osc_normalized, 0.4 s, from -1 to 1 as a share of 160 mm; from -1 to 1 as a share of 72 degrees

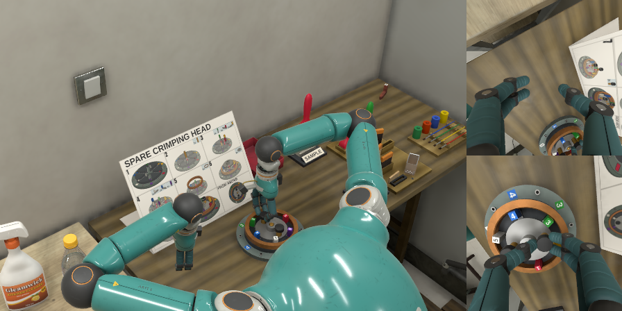R 385 -208 868, 0 0 -100, 92 -39 -1, 16, tips 0 -18 145, 12 15 145, -12 15 146. L 423 81 898, 27 -12 -95, 75 -59 29, 45, tips 0 31 145, 12 -31 146, -12 -31 146. Base. Camera -466 862 2172, 53 -58 -63, -73 -69 2

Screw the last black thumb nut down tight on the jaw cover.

[-0.006, 0.002, -0.001, 0.000, 0.001, -0.646, 0.97, 0.000, 0.000, 0.000, 0.000, 0.000, 0.000, 0.000, 0.000, 0.000, 0.000, 0.000, 0.000, 0.000, 0.000, 0.000, 0.27, 0.000, 0.000, 0.000, 0.000, 0.000, 0.000, 0.000, 0.000, 0.000, 0.000, 0.000, 0.000]
